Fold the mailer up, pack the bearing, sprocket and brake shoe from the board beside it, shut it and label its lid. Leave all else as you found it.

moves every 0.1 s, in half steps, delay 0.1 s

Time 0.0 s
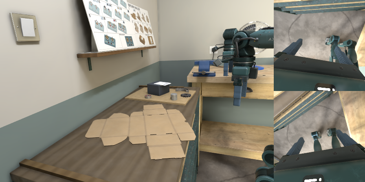C514 R628547503500600499562500579110e686503551 L593555408500600501562500579110e628503341

hold
B501501501
B504505504
B508509509
B512514514
B516519518
B520524522
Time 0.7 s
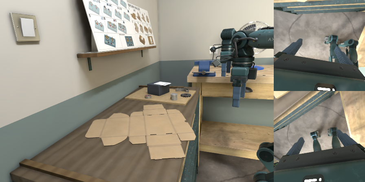C514 R623547501500600499560501580110e680503549 L589555405500600501560500580110e626503339

B523528525
B525531529
B527533531
B530536534
B532538536
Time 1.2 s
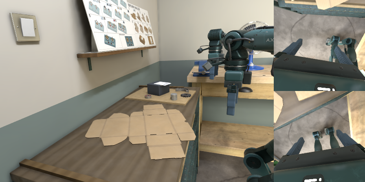C514 R599547487500600499552501585110e651503541 L575555389499600501552500586110e618503326

B532540537
B532540537
B532540537
B533540537
B532539536
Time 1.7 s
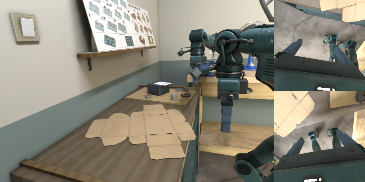C514 R569547465500600499540500592110e613503525 L558555364499600501540500592110e608503308

B530537535
B528534532
B526532530
B523528526
B520524523
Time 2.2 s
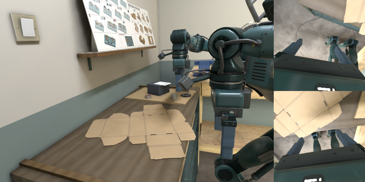C514 R543548441500600500529500596110e580503506 L545555340499600501528500596110e602503290

B517520519
B513516515
B509511510
B505506506
hold
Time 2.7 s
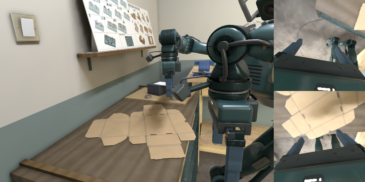C514 R531548427500600500523500597110e564503495 L539555326499600501522500597110e599503280

hold
hold
hold
hold
R496508511500498500460 L494506521500498500460
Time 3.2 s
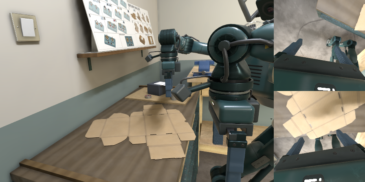C514 R531547427500600499522500598110e563503494 L539555325499600500522500598110e600503280

R491516522500498500460 L486512542500498500460
R487524532500498500460 L480518555500498500460
R487524532500496500460 L482520555500496500460
R487524532500496500460 L482520555500496500460e409634533
R486526535500496500460 L479520565500496500460e410602548
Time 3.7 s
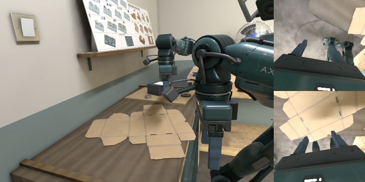C514 R528552433500600499520501598073e564506498 L536558337500600501519500598075e585522281

R482534545500496500460 L473524584500496500460e409568556
R479538554500494500460 L469530600500494500460e408544563
R475542557500494500460 L465532604500494500460e411522566
R475542557502494501460 L466532603500494500460e420506565
R478542556502494501500 L468532603500494500465e427494566
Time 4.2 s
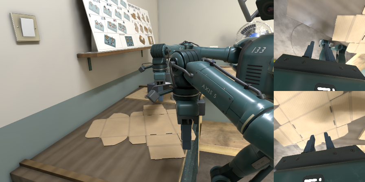C514 R523561446500600499515501599028e567511506 L528566360500600500515500599030e561540296

R478540556500494500500 L468532601502494501500e434488568
R478542556500494500500 L468534603502494501500e438480570
R477542558500494500500 L468534601502494501500e443482574
R478542556500494500500 L468534601502494501500e449494581
R478540556502494501500 L466532603502494501500e456510588
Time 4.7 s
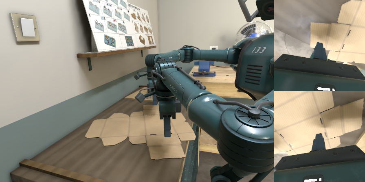C514 R518571459500600499510501599000e571517512 L521573384500600499510501600000e543536315

R478540556502494501500 L466532603500494500500
R482544545500494500500 L473538584
R490548526 L487546544503498499500
R498548506 L497548512
R501538498 L501540498
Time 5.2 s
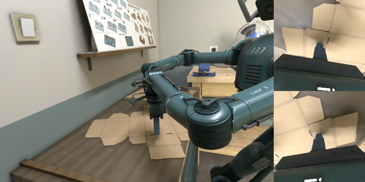C514 R513584471500600500506500600000e573523516 L514584406500600499506501600000e535540335

R501526498 L501526498
L500512500
L500510500500500500500
hold
hold
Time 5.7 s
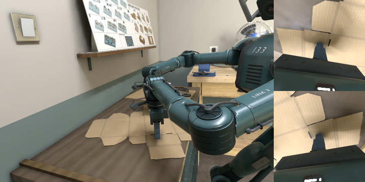C514 R513587470499600500506500600000e573525515 L514587406499600500506500600000e536542335

R500512500501504498500 L487510499501504498500
R497512501501510498500 L474512500501510498500
R496512500501518498500 L457514500500516500500
R496512499500522500500 L446514500500520500500
R494512498500524500500 L437514501500522500500
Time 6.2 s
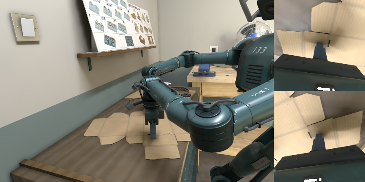C514 R512587470500600500514500599000e573525515 L509587406500600500514500599000e536542336

R495510496498522499500 L439512502498522499500
R494494498500514500500 L459496501500516500500
R492480503 L475482503500506500500
R471476529500496500500 L462474519500494500500
R447484557500490500500 L440480537499488502500
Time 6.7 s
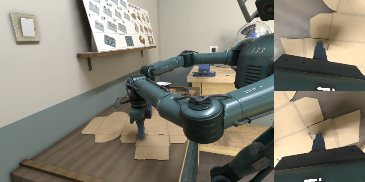C514 R511584471500600500525500597000e572524514 L498585407501600500526500597000e534539341

R430500578501488498500 L427502544499488502500
R432506574501488498500 L433518538500490500500
R457504548500492500500 L458514524502492501500
R484502519 L484506509
hold
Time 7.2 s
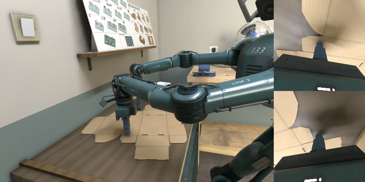C514 R497584486501600500517500599000e568524509 L484586416501600500517500599000e532536358

hold
hold
hold
R493518491500496500500 L512516492500496500500
R488532482500490500500 L522530487498492499500e505514472
R490528477 L518528488498492499500
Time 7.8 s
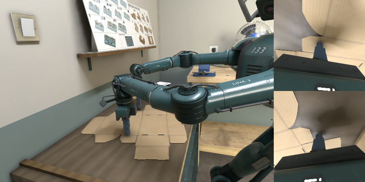C514 R496585486500600500516500599000e568525508 L485587415500600500516500599000e532537357

R494510478
R494506476
R497504475
R498496482493500501500 L506524496
R498488484487498501500
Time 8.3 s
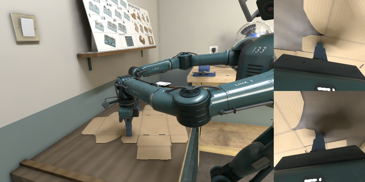C514 R495587482500600501513499599000e566526505 L486587414499600501512500599000e532537354

R496476479478498502500 L506524496499500497500
R496468473473500504500
R495466464473500502500
R494470455480498501500
R494476446
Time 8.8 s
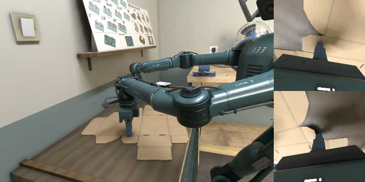C514 R495581480498599485513515598000e568525508 L486587413499600500512500599000e532537353

R492486439498498499500
R490504438503500499500
R488520437
R491538442
R492546454
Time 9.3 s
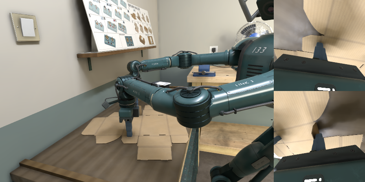C514 R493579465498598483512517598000e564525501 L486587413499600500512500599000e532537354

R494532457504500500500
R491512451508500501500
R490496438509500499500
R490500438509500499500 L504520500
R493518458 L502498490
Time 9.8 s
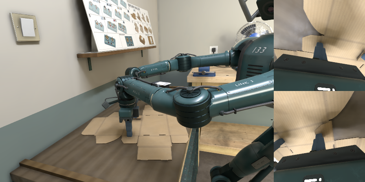C514 R491584452498599487512513598000e560527491 L486587413499600500512500599000e532537354

R497536486 L501478475
R500530500 L495474453
L491488436
L487508424
L489508429
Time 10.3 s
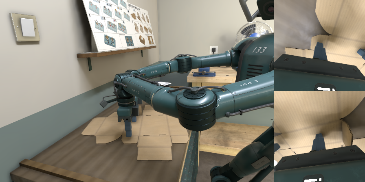C514 R490587446498599490512511599000e558528486 L486584405499600500512500599000e533536346

L494506455
L496504483
hold
hold
hold
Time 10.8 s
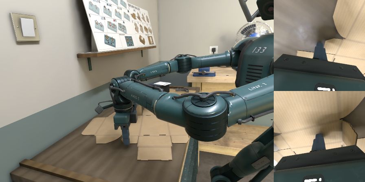C514 R490587446498599490512510599000e558528486 L485584395500600500512500599000e534537338

hold
L497504501
hold
L497504501
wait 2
L507520503500496500500
L515534506500494500500
L513530511
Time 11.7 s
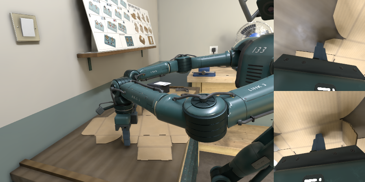C514 R490587446498599490512510599000e558528486 L486587395500600500511500599000e534538339

L504512517501498498500
L504510521e497500514
L505508526e497498512
L503500520507500499500e499498502
L502492522514502497500
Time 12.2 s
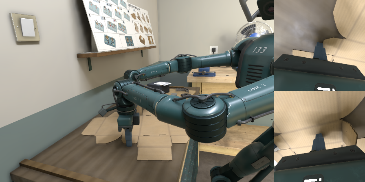C514 R490587446498599490512510599000e558528486 L487588397500600499508501600000e534539339

L502478527523502496500
R501524498 L502468533529502497500
L503466540529502498500
L504470549522502498500
L505478558511502500500
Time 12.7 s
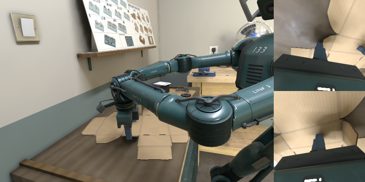C514 R490587447498600491512510599000e558528486 L487581400501599516508484598000e535538336

L506490565502502501500
L503506564498500499500
L503520562
L503542553504500500500
L502554538507500499500
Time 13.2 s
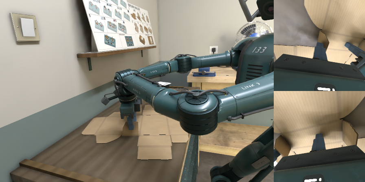C514 R490587447498599490512510599000e558528486 L489581416502598517509482598000e533538346

L500542517
hold
hold
L495468485493500501500
R503518497499500497500 L497432469484500502500e488450491
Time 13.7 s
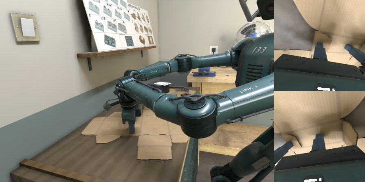C514 R490587447498599490512510599000e558528486 L489586419502598520508480598000e533541349

R517488505501498498500 L515426463480500503500e492452482
R537460515505498498500 L542454465480500501500e499476476
R565458530504498500500 L572486477485500500500e504498467
R591478543504496500500 L591508487
R601498555505496498500 L601526495494500498500
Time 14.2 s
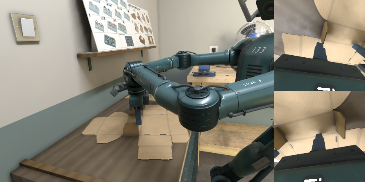C514 R500581451499600493511507599000e561524495 L499574411500600505509495600000e532534344

R597502560505498498500e557484596 L601526495496500499500
R584504574505498498500e558486586 L603526496496500500500
R570504588505500498500 L601528495496500500500
R566506593505500498500 L592536496496500499500
R572508585 L577540496496500499500
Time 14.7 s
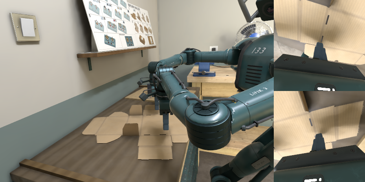C514 R522581470499600499509502600000e576521519 L526581410499600501509499600000e535541336

R588512561 L548528498
R594516533
R564514512
R525506503
hold
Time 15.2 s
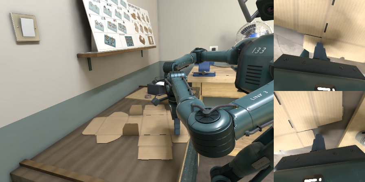C514 R541584481499600499509501600000e594522534 L534586409500600500508500600000e537545335

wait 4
L502500501
hold
hold
hold
R501518496 L503516497
R503532493502498501500 L506530496
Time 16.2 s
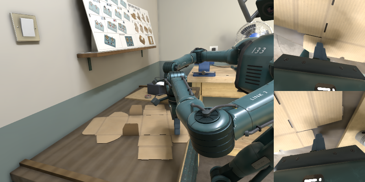C514 R541584481500600499509501600000e594522534 L534586409500600500509500600000e537545336

R501528486 L504526495
R499510480
R498506478
R498502478
R498496482492500499500
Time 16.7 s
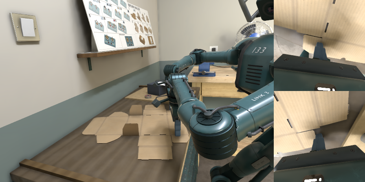C514 R541588478499600501508499600000e592524532 L534587409499600501509500600000e537546335

R497486480485500500500
R497474475476498501500
R495466470471498503500
R495466464471498502500
R496470455478498502500
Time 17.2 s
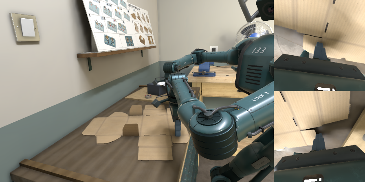C514 R541583477499599490509510599000e595524534 L534587409499600500508500600000e537546334

R495476447489498500500
R495488438498498499500
R493504437e455494471
R495518438
R494536444
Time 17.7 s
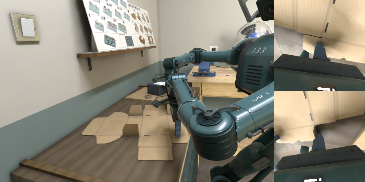C514 R540578464499599483508517598000e589522531 L534587408499600500508500600000e537546334

R495544453500500500500
R495532457504500500500
R494510450506500500500
R494498439509500499500
R493498437509500499500 L504516500
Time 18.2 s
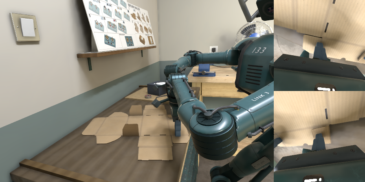C514 R539585451499599486508514599000e579525522 L534587408499600500508500600000e537545335

R495518459 L502496490
R497536486 L501474477
R500530500 L497472454
L496490434e520482433
L492506424
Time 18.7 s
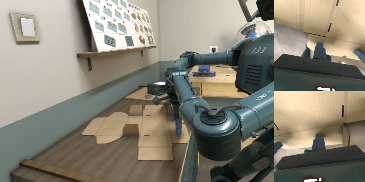C514 R538587442498599490508510599000e573526515 L535584404499600500509500600000e538544330

L491506430
L495504457
L498504484
hold
hold
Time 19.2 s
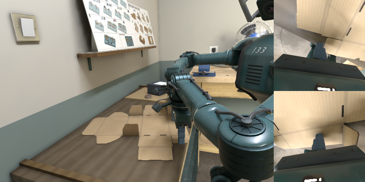C514 R538587442499599490508510599000e572526515 L534585390500600500509500600000e544541316

hold
hold
hold
L496502500
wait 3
L499518504
L499532508
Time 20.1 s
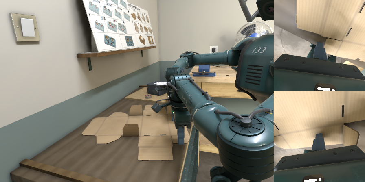C514 R538587442499599490508510599000e572526515 L533585390500600500509500600000e544541317

L500528515
L501510520
L500506522
L501504520
L500496517507500499500
